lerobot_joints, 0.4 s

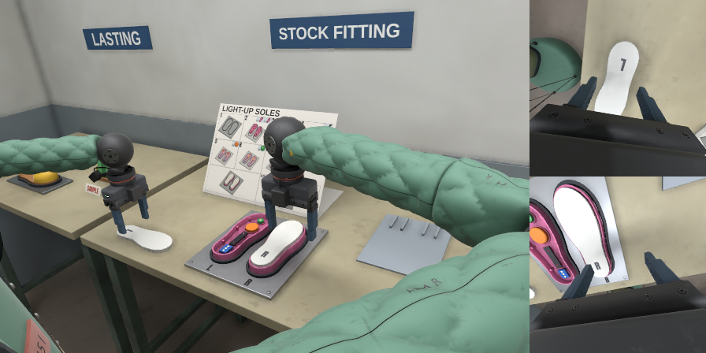R joints 90 17 -90 107 -91 90 -109, 643 139 110, 0 0 -100, 32 -95 0, 90. L joints 107 105 -113 137 82 -88 -34, 417 538 50, 0 0 -100, 92 38 0, 71. Torso joints 597. Base. Camera 191 -419 574, 52 74 -42, 79 -60 -8
{"right_j1.pos": 89.8, "right_j2.pos": 17.1, "right_j3.pos": -90.2, "right_j4.pos": 107.1, "right_j5.pos": -90.7, "right_j6.pos": 89.5, "right_j7.pos": -108.6, "right_grip.pos": 82, "left_j1.pos": 106.6, "left_j2.pos": 104.9, "left_j3.pos": -112.9, "left_j4.pos": 137.1, "left_j5.pos": 81.8, "left_j6.pos": -88.4, "left_j7.pos": -34.3, "left_grip.pos": 65, "t1.pos": 597.5, "forward.pos": 0.0, "left.pos": 0.0, "turn_left.pos": 0.0}

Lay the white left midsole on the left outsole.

{"right_j1.pos": 91.4, "right_j2.pos": 28.6, "right_j3.pos": -88.3, "right_j4.pos": 111.0, "right_j5.pos": -88.4, "right_j6.pos": 91.7, "right_j7.pos": -116.1, "right_grip.pos": 82, "left_j1.pos": 105.9, "left_j2.pos": 105.0, "left_j3.pos": -113.4, "left_j4.pos": 136.9, "left_j5.pos": 81.0, "left_j6.pos": -87.3, "left_j7.pos": -34.5, "left_grip.pos": 65, "t1.pos": 597.5, "forward.pos": 0.0, "left.pos": 0.0, "turn_left.pos": 0.0}
